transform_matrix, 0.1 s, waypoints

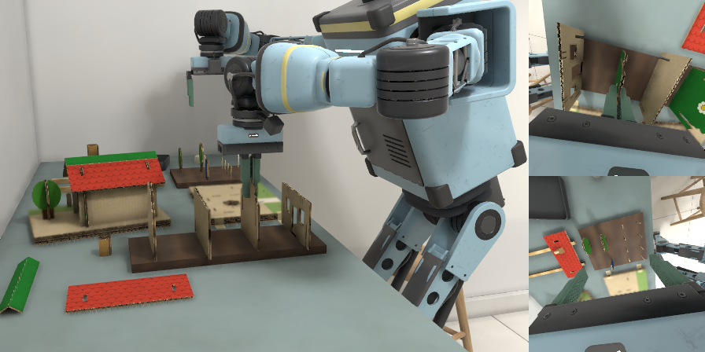R 415 -328 203, -2 0 -100, -100 1 2, 110. L 453 222 97, 0 0 -100, 100 0 0, 3. Base. Camera 695 1144 361, -27 -93 -24, -96 28 1
right matrix: -0.009 -1.000 -0.018 0.415 -1.000 0.009 -0.002 -0.328 0.002 0.018 -1.000 0.203; gripper: 0.110
left matrix: 0.000 1.000 -0.002 0.453 1.000 0.000 0.000 0.222 0.000 -0.002 -1.000 0.097; gripper: 0.003
base: 0.000 0.000 0.000

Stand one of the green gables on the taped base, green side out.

right matrix: -0.023 -1.000 -0.019 0.415 -1.000 0.023 0.002 -0.328 -0.002 0.019 -1.000 0.203
left matrix: -0.009 1.000 -0.007 0.452 1.000 0.009 0.001 0.214 0.001 -0.007 -1.000 0.122; gripper: 0.001
base: 0.000 -0.001 0.000
